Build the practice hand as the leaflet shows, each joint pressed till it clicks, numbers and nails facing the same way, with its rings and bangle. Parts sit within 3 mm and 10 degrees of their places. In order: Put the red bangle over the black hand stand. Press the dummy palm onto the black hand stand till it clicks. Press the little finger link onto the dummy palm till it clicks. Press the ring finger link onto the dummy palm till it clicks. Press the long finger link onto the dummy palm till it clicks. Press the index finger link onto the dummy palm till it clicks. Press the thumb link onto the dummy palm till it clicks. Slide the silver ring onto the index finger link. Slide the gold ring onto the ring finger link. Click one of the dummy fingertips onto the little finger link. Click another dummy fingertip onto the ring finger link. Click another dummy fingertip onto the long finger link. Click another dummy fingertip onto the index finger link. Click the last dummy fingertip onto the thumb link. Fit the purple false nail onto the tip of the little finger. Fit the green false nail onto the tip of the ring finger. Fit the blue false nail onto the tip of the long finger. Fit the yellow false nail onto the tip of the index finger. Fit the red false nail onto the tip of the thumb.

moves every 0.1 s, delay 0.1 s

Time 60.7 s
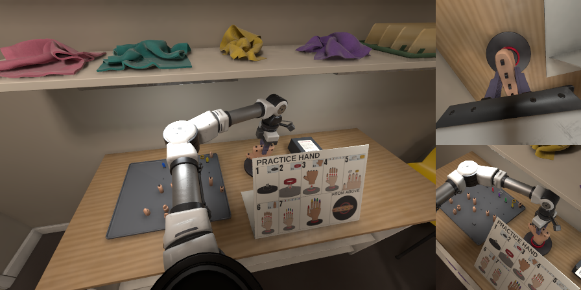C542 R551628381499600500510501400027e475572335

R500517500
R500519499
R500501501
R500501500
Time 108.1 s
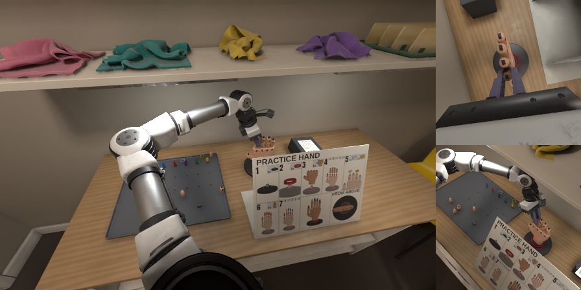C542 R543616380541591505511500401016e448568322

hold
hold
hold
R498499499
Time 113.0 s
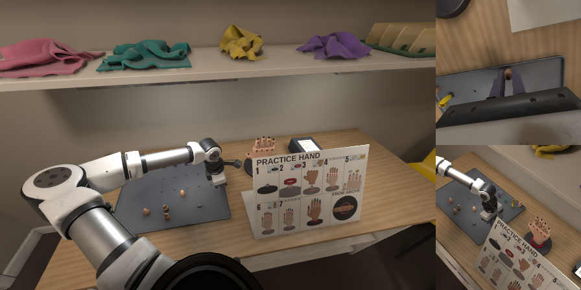C542 R505646349520598504518500402015e421571296

R523472533500507500500
R527473538500508500500
R528474540500509500500
R528474541500509500500
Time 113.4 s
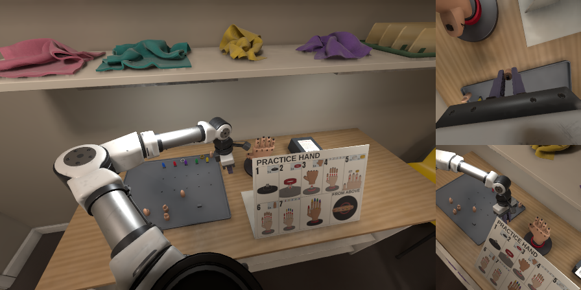C542 R514636362521598501508500400015e428568306

R529476540501508500500
R531481532501506499500
R533487523501504500500
R530495514500502500500
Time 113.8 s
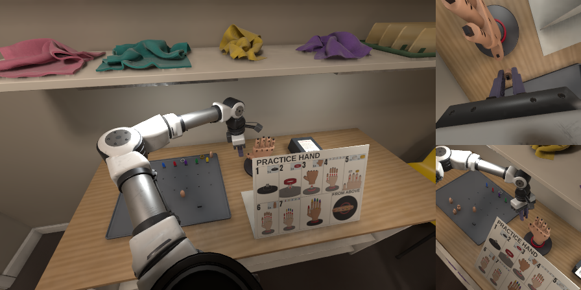C542 R527626377521598499497499400015e443566319

R524500507
R513502502
R505501500
hold
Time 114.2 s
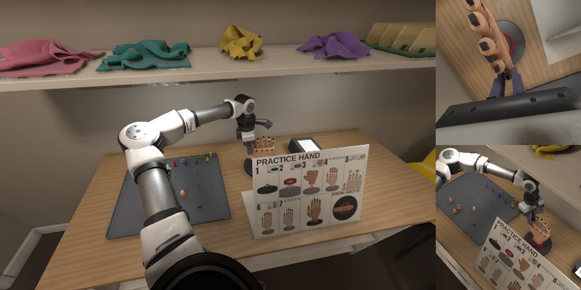C542 R536626379521598499496499400015e452566324

hold
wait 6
R499501500
R499503500
R499505500
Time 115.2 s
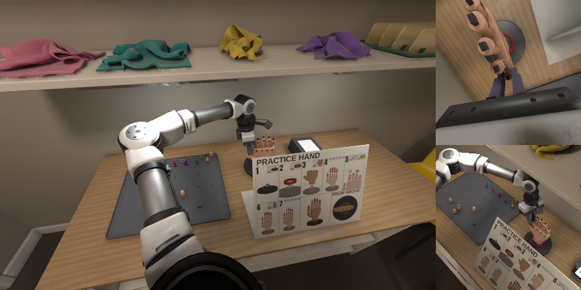C542 R535627379521598499496500400015e452567324

R500506500
R500506500
R500508500
R500507500
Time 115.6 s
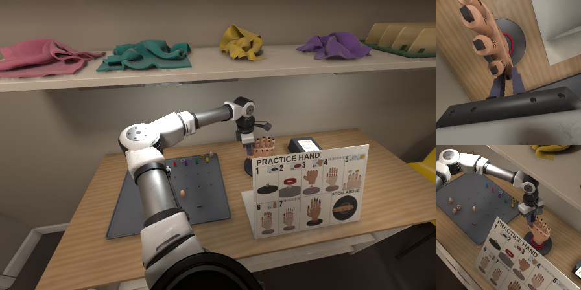C542 R535629379521598499496500400015e452568325

R500508500
R500510500
R500512500
R500512500
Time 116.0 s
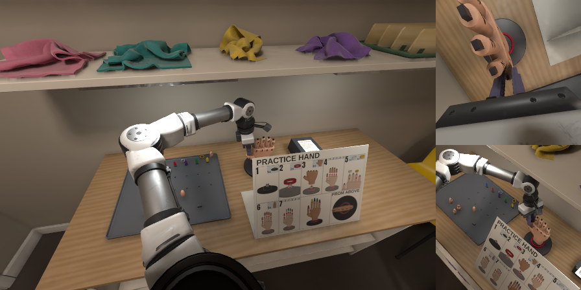C542 R536629380521598499496500400015e452568325

R500501501
hold
R500501500500500500500
hold
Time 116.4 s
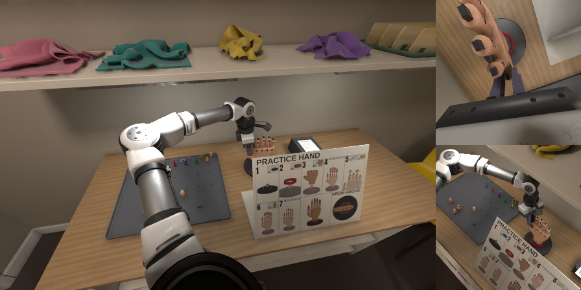C542 R535629379521598499496500400015e452568325

hold
hold
hold
R499500500500500500515
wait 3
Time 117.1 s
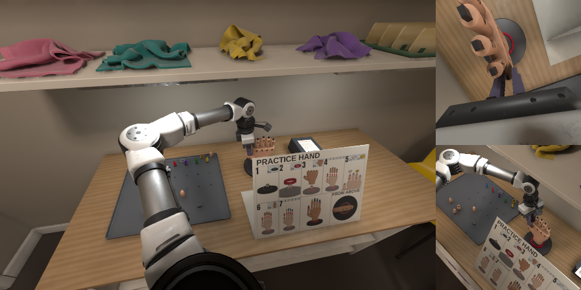C542 R535629379521598499496500400017e451568325

hold
hold
R499499500
R489495500500502500500
R476492500500505499500
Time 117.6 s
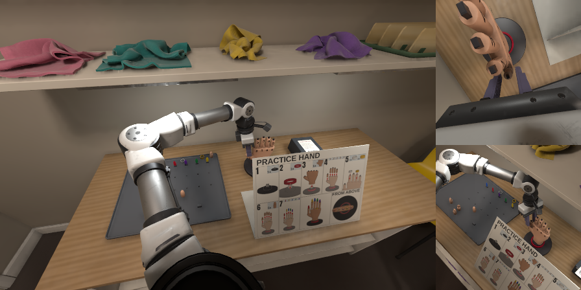C542 R533628379521598499495500400030e450567324

R463493502500512498500
R455497504500519498504
R450503506499523497500
R449509507498524497500
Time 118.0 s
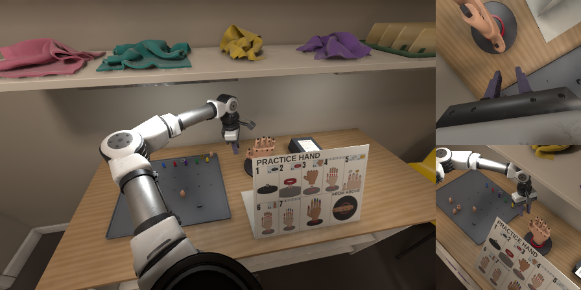C542 R516627381523597493471500404034e441571318

R449513508498525498500
R449515508498525498500
R449516508498524498500
R449516507498524498500
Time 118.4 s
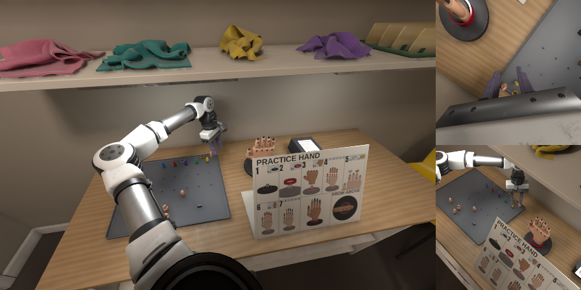C542 R494633384523596481439499421034e437577316

R449516507498525498500
R449516508498525498500
R449516509498525499500
R450516508498523499500
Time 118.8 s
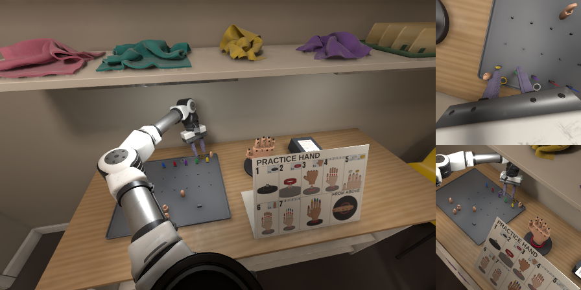C542 R475639387519594472418500443034e438580316

R456517507499518499500
R464517507500511500500
R472516506500506501500
R479513504
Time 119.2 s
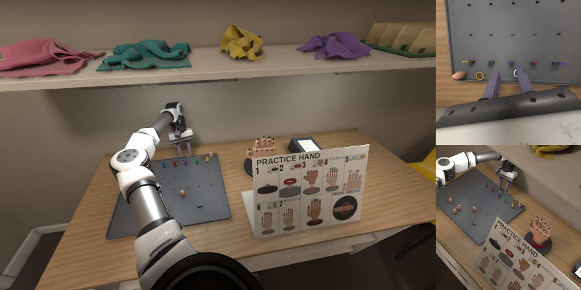C542 R457646390514593467407500463034e442583319

R489508502
hold
hold
hold
hold
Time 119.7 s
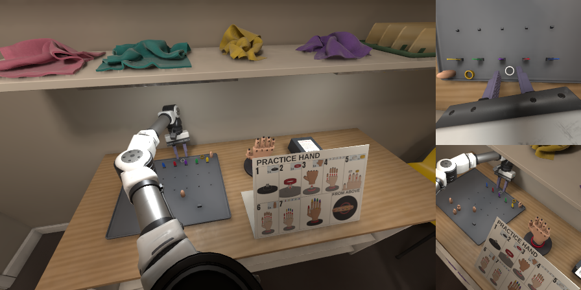C542 R453648391513593467407500464034e443585320

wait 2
R500508499
R500517497
R500519497
R501515499
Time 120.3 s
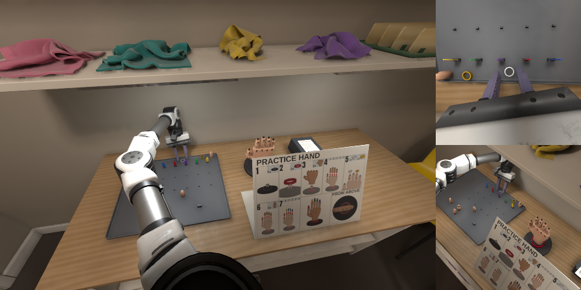C542 R453652390513593466407500464034e443586320

R501509500
R500503500
hold
R500502500500500500466
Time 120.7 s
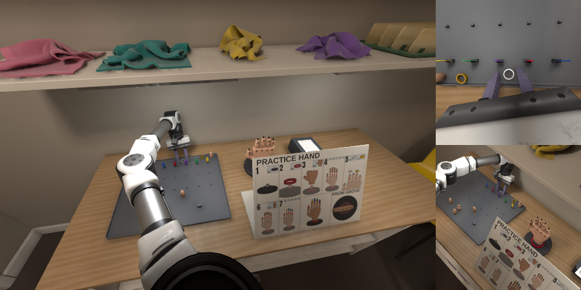C542 R453655390513593467407500464034e443588320

hold
hold
hold
hold
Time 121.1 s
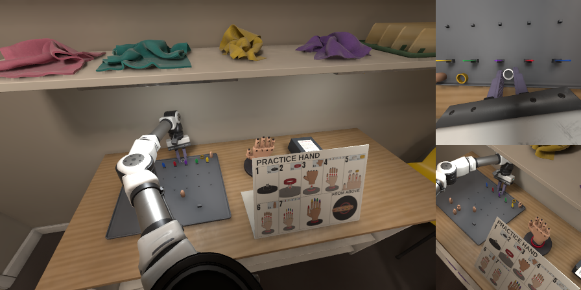C542 R454655390513593467407500464021e443588320

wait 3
R499496500
R499491500
R500491500
R502494499500499500500
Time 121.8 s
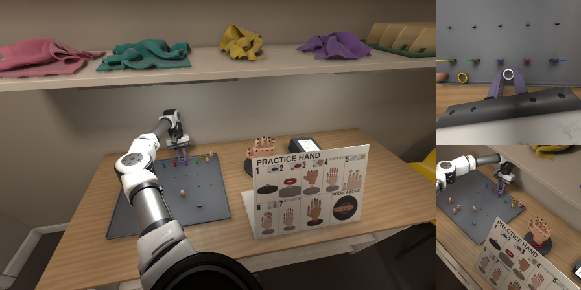C542 R453653390513593467407500464021e443587320

R507489498499496499500
R515479497498492499500
R529472495498485498500
R541469493498479497500
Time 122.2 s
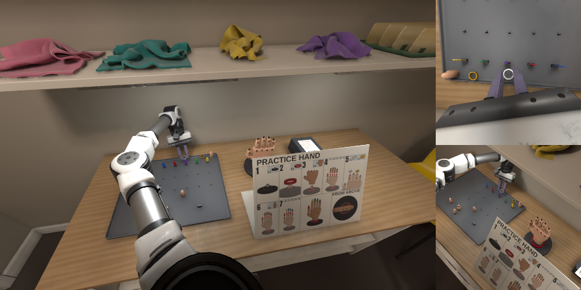C542 R458647389516593467410500456021e442585319

R547470492497476496500
R549471492497476496500
R550471493497476495500
R550471493498475495500
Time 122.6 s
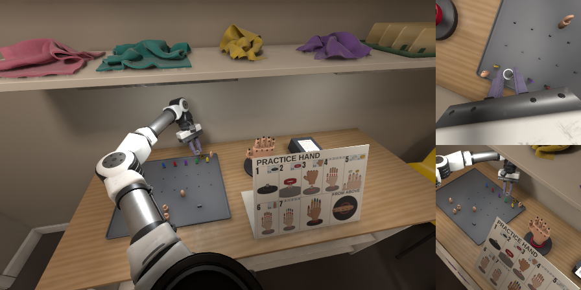C542 R478634385531591472430501429021e437582315

R550471493498475495500
R550471493498475495500
R549471493498476495500e494487494
R549471493498476495500
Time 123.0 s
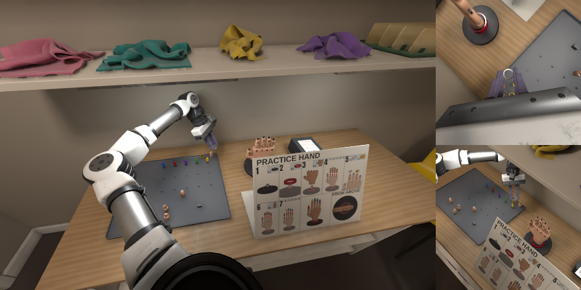C542 R501621382546588485463503407021e433577311

R549471494498475495500
R549471494498475495500
R548472495498476495500
R547476496498478496500
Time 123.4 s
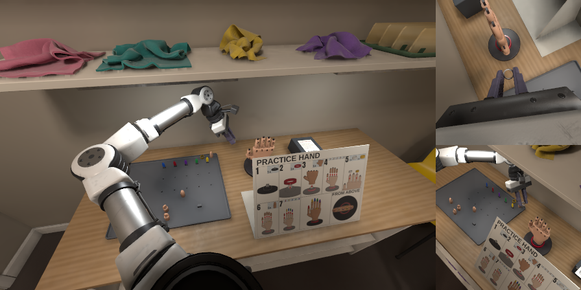C542 R521609379554584500499501400021e432570310

R546485499499486497500
R542493502
R534500504
R525502504
